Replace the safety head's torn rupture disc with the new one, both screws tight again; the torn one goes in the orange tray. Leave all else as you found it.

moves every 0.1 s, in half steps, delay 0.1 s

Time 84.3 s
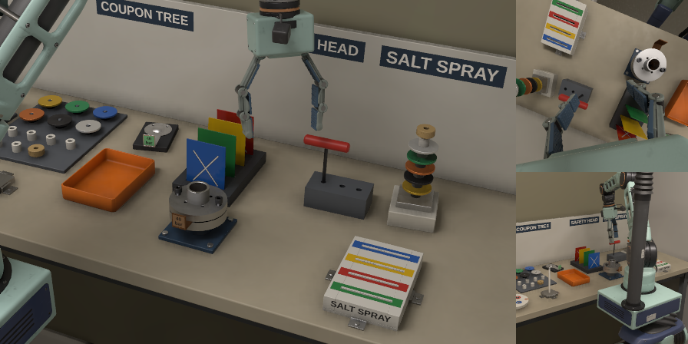C531 R510653537509597479407501464105e451563489

R404510453473414483500
R411520458479418480500
R415530460483420478500
R425532466486430480500
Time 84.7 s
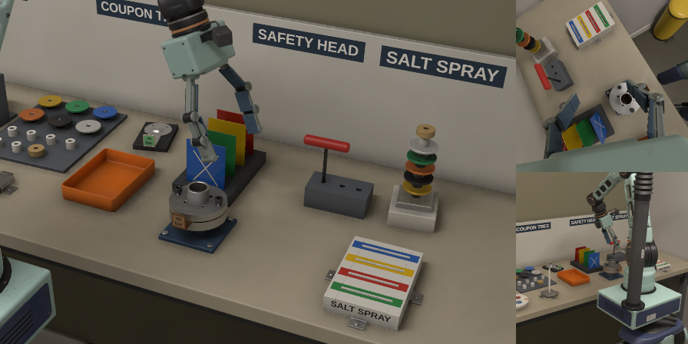C531 R490656527539589478448502414105e430549478

R438532471492440483500
R456524480496458488500
R473514486497476493500
R490508494
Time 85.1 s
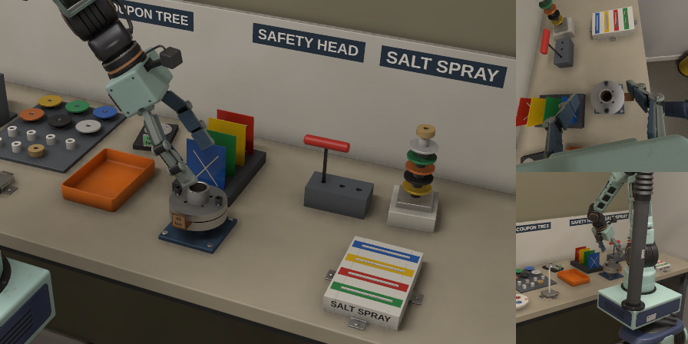C531 R478662522557582494488501401105e416543468

R497504498499498502500
hold
hold
hold
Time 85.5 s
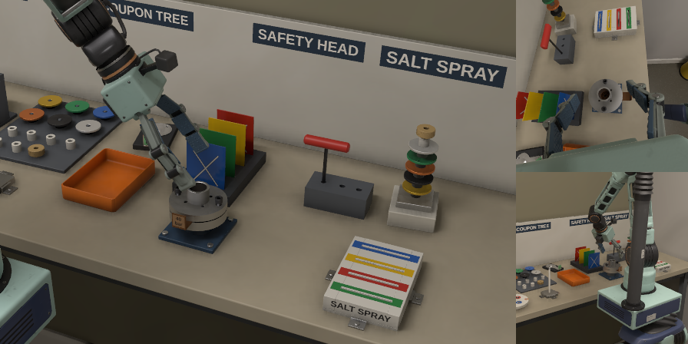C531 R477663521557582494490500401105e416543468

R503504499500500500460
R503510499500500500460
R503518499500500500460
R503526499500498500463
R500530500
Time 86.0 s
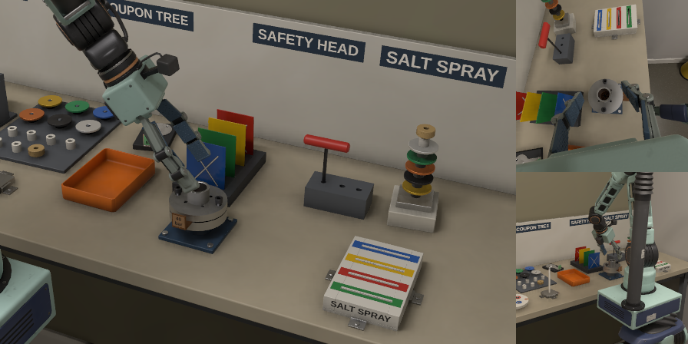C531 R478665521557582494489500401080e417543469

R500530500
R500526500
R500522500
R500516500
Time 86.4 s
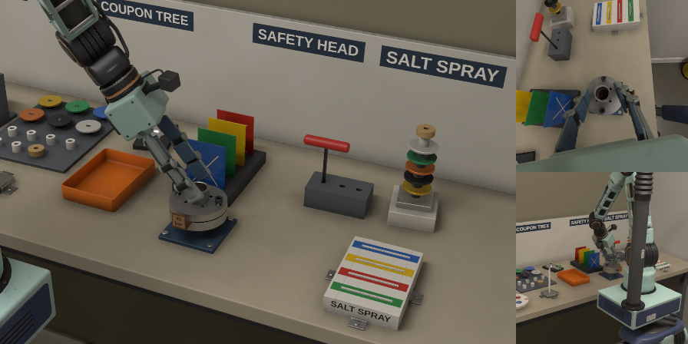C531 R478671521557582494490500400056e420545474

R500510500
hold
hold
hold
